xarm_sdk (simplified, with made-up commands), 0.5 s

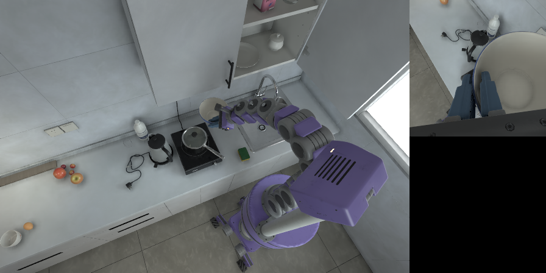R 493 98 1426, 51 43 -75, 79 -58 20, 14. Base. Camera 49 444 2343, 39 -27 -88, -55 -84 1
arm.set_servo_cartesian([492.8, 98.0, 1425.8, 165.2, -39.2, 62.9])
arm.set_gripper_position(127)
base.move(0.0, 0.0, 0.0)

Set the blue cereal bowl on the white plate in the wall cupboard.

arm.set_servo_cartesian([463.1, -16.6, 1476.7, 165.3, -38.9, 56.3])
arm.set_gripper_position(0)
base.move(0.0, -0.1, 0.0)
